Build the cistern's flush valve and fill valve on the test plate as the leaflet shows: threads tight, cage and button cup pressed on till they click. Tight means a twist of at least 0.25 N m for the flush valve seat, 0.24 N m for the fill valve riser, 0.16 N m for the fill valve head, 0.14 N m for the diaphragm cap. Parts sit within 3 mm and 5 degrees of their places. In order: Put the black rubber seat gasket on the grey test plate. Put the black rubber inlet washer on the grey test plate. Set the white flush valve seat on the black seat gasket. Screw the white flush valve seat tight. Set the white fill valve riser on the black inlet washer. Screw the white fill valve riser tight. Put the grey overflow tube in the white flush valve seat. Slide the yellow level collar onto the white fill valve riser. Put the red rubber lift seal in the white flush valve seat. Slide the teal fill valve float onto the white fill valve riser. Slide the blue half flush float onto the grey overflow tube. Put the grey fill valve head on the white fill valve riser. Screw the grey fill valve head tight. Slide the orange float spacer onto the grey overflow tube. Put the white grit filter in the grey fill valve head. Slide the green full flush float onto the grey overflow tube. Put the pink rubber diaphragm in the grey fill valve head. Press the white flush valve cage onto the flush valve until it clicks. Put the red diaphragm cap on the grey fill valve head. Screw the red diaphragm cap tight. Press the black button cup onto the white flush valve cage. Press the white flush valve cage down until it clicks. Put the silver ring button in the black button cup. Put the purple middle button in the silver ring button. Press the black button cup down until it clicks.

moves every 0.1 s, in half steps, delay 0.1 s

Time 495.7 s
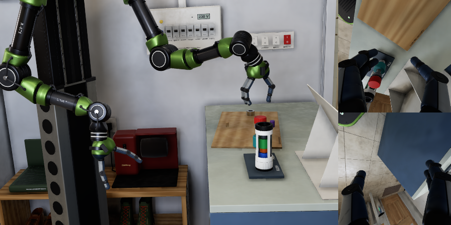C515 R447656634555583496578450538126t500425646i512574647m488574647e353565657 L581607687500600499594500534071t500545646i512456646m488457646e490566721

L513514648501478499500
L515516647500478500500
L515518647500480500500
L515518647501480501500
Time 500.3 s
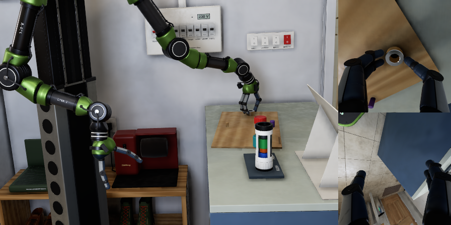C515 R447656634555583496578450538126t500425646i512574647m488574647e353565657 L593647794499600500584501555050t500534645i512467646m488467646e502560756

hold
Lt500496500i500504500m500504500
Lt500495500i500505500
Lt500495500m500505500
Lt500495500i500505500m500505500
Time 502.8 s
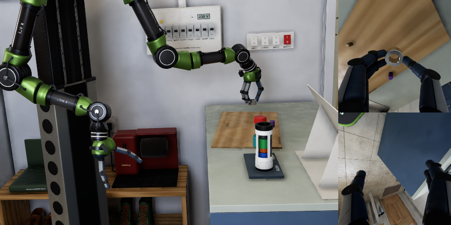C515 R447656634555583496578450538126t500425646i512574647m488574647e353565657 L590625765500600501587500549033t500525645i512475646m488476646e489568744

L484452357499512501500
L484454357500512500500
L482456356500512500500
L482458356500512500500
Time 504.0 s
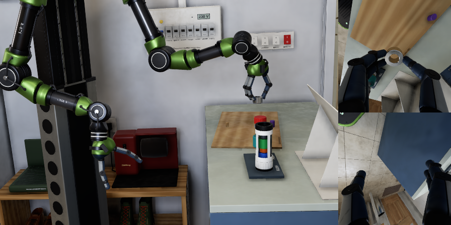C515 R447656634555583496578450538126t500425646i512574647m488574647e353565657 L584606697500600501595500531033t500525645i512475646m488476646e489567725

L481464354499512501500
L482462356499512501500
L482464356499510501500
L482464356499510499500
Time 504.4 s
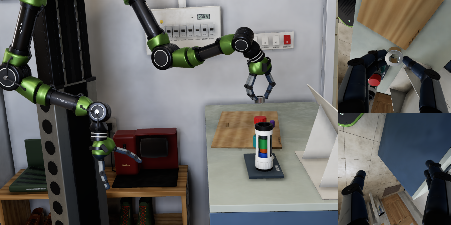C515 R447656634555583496578450538126t500425646i512574647m488574647e353565657 L581601674500600501597500525033t500525645i512475646m488476646e493563715

L481466354499510499500
L481466354499510499500
L481468354499510501500
L480472353499508501500
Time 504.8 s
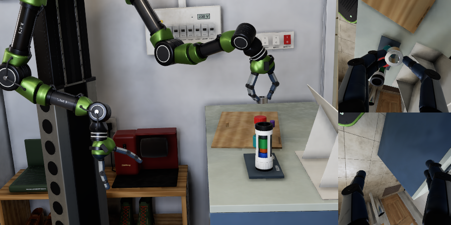C515 R447656634555583496578450538126t500425646i512574647m488574647e353565657 L578595648500600500598500519033t500525645i512475646m488476646e498556703

L480474353500508500500
L480480353
L481488354
L483506370
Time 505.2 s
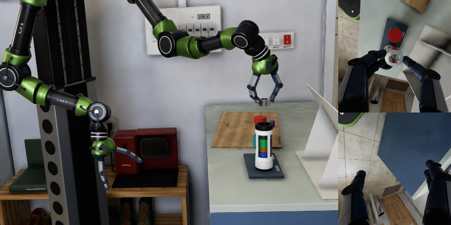C515 R447656634555583496578450538126t500425646i512574647m488574647e353565657 L576593627500600501599500516033t500525645i512475646m488476646e502545689

L485522390
L487536425
L491540458497500500500
L493532484
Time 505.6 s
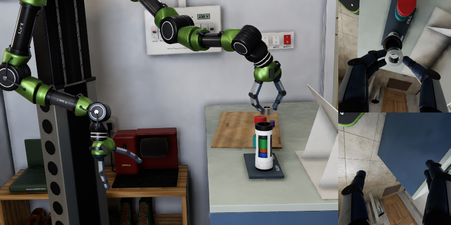C515 R447656633555583496578450538126t500425646i512574647m488574647e353565657 L574598612500600501599500516033t500525645i512475646m488476646e504532677

L497518497
hold
hold
hold
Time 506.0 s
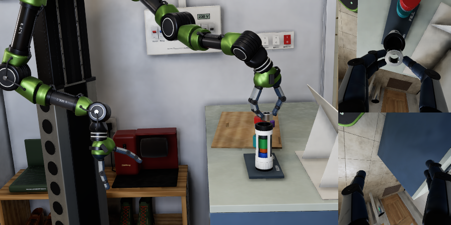C515 R447656634555583496578450538126t500425646i512574647m488574647e353565657 L574600612499600500599501516033t500525645i512475646m488476646e505530677

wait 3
L500498506
L500498508
hold
hold
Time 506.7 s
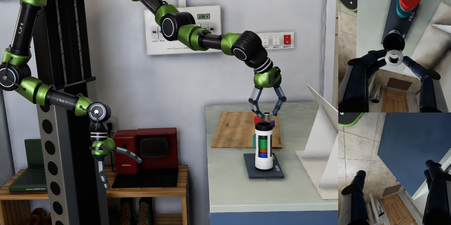C515 R447656634555583496578450538126t500425646i512574647m488574647e353565657 L574600612499600500599501516033t500525645i512475646m488476646e505531677

hold
hold
L494504514
L492512523
L489520528
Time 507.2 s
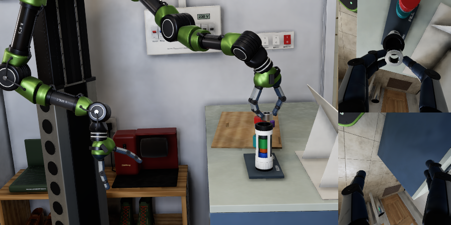C515 R447656634555583496578450538126t500425646i512574647m488574647e353565657 L574601613500600500599500516033t500525645i512475646m488476646e504533678

L490524524
L493520518
hold
L497504506501500499500
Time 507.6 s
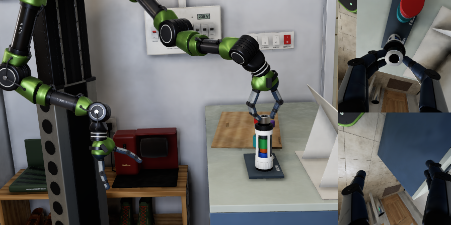C515 R447656634555583496578450538126t500425646i512574647m488574647e353565657 L573604616500600500599500516033t500525645i512475646m488476646e502537681

hold
hold
hold
hold
L499502504
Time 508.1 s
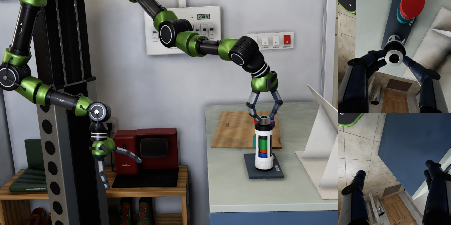C515 R447656634555583496578450538126t500425646i512574647m488574647e353565657 L573605616500600501599500516033t500525645i512475646m488476646e502537681

L500506503
L500510503
L499512501
L497514503
